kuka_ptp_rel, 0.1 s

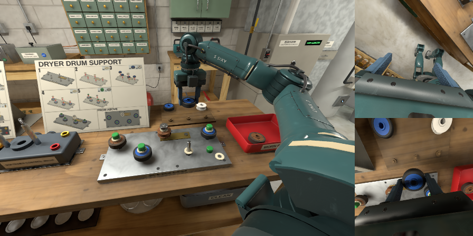R joints 98 62 -80 86 -88 107 -131, 480 -392 125, 0 0 -100, -41 -91 0, 57. L joints -6 131 43 107 141 -103 42, 309 271 302, 0 1 -100, 0 -100 -1, 110. Torso joints 262. Base. Head -37 34. Camera 100 -53 388, 66 -49 -56, -60 -80 0

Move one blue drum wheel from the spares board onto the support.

R: PTP_REL {A1 -0.08, A2 1.64, A3 0.67, A4 5.67, A5 1.49, A6 0.13, A7 4.99}
R: GRIP(46.9)
